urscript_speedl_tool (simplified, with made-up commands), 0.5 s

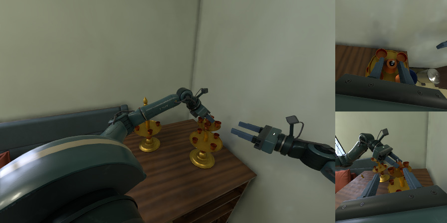R 296 275 383, -64 7 77, 77 0 64, 65. L 225 309 517, 72 68 15, 21 -1 -98, 39. Base. Head 49 27. Camera 618, 0 46 89, 100 0 0

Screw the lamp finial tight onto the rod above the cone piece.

right: speedl(in_tool([0.000, 0.000, 0.000, 0.00, 0.00, 0.00]), a=5)
right: rq_move(104)
left: speedl(in_tool([0.009, 0.001, -0.046, 0.00, 0.01, 0.01]), a=5)
left: rq_move(136)
set_base([0.000, 0.000, 0.000])
set_head([0.00, 0.00])
